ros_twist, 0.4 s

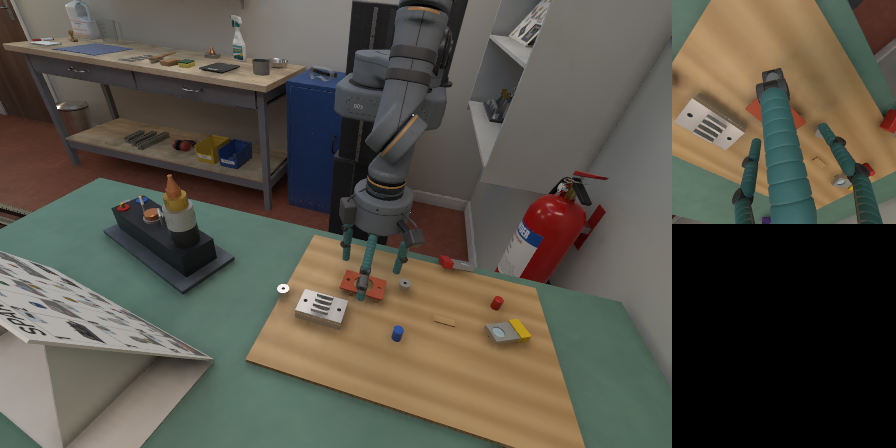R 540 103 44, 0 0 -100, -100 3 0, 111. Base. Camera 1008 124 507, -78 -16 -60, -26 96 8

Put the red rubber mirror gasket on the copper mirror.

twist: {linear: {x: -0.001, y: -0.005, z: 0.000}, angular: {x: 0.00, y: 0.00, z: -0.02}}
gripper: {position: 0.111}
cmd_vel: {linear: {x: 0.000, y: 0.000}, angular: {z: 0.000}}
